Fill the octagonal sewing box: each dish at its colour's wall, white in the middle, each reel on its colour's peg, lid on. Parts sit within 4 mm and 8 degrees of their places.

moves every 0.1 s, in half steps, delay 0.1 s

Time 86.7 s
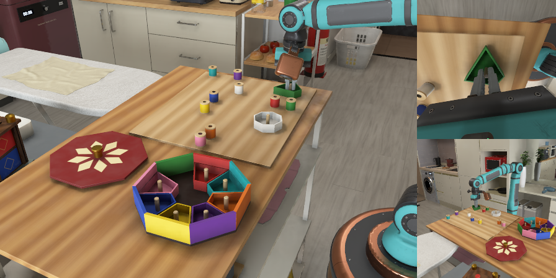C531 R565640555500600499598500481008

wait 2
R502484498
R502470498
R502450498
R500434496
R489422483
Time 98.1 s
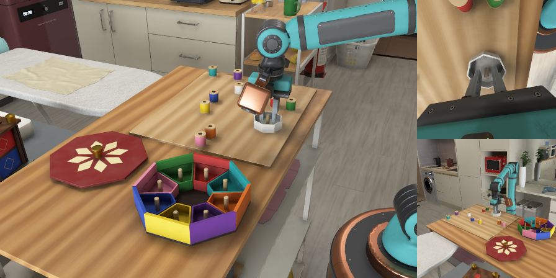C531 R540640502500600500594500465009

hold
hold
R502498500
hold
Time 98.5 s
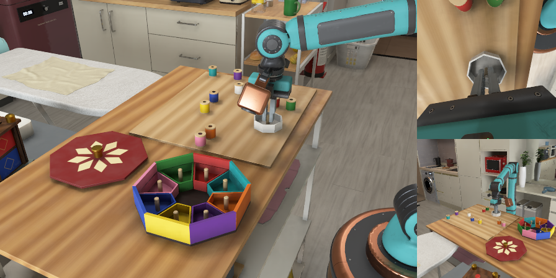C531 R540640502500600500594500465008

hold
R502484500
R502468500
R502448500
R500434496
R489422479
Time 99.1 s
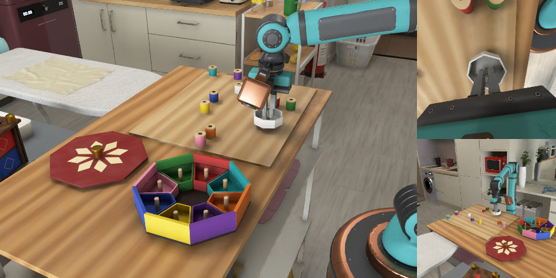C531 R540634502500600500594500465008

R475414456500504500500
R451426419500508500500
R430444383500514500500
R414468356500516500500
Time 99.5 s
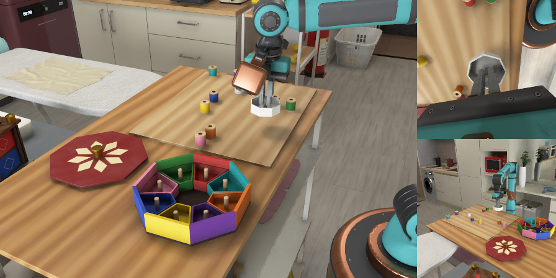C531 R534622493500600500592500462008

R405484341500518500500
R403494335498518502500
R401498335498518502500
R401500335498518502500
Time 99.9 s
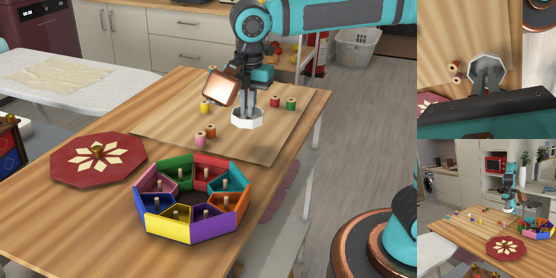C531 R518620468500600500588500453008

R401500335498518502500
R401500335498520500500
R403500337498520500500
R406502343500518500500
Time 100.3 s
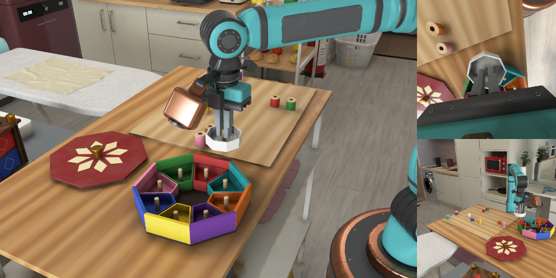C531 R503620443501600500583500444008

R412506354500516502500
R430514381
R450520412498508502500
R471516450
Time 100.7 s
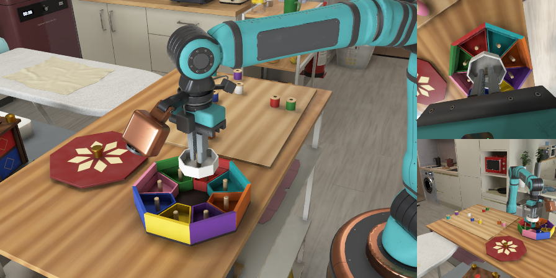C531 R490623422500600500579500438008

R486508477
hold
R500500498
hold
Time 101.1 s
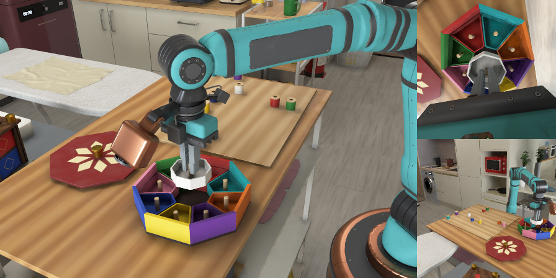C531 R488624420500600500578500438008

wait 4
R504496502
hold
hold
R504508502
R502522502
R504534502
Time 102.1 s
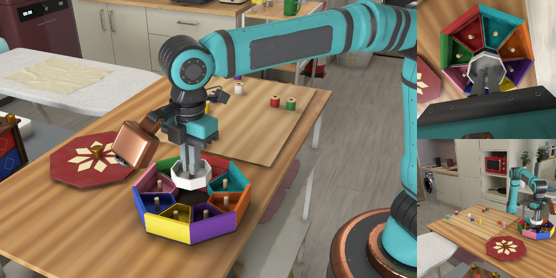C531 R489625420500600500578500438008

R504540502
R504540500
R502536500
R502528500
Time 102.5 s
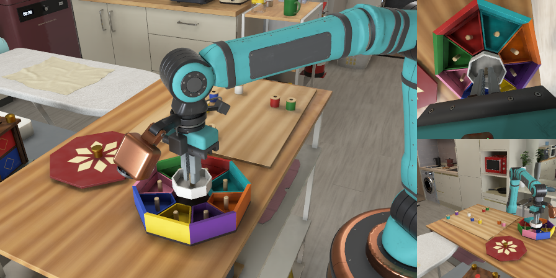C531 R489632420500600500578500438008

R502520502
R502512502
hold
hold
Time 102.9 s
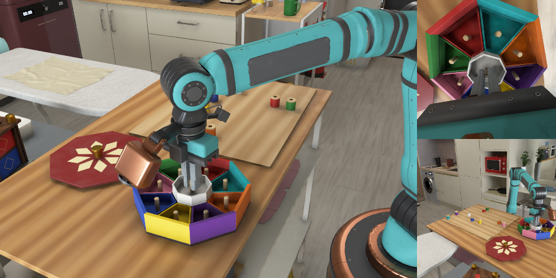C531 R489635420500600500578500438008

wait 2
R504508500
R502518500
R502524500
R502524500
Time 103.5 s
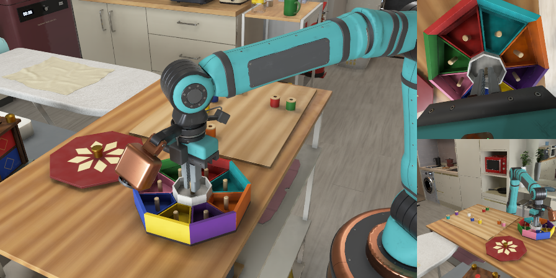C531 R489636420500600500578500438008

R502520500
R504512500500500500511
R502506500
hold
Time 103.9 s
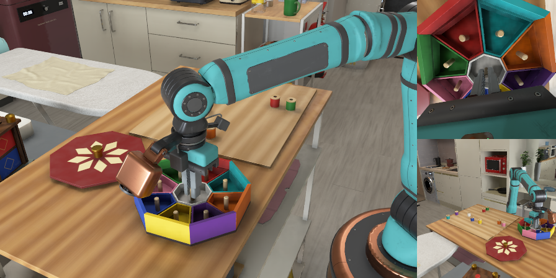C531 R489640420500600500578500438019

hold
hold
hold
R504486500
R504474500
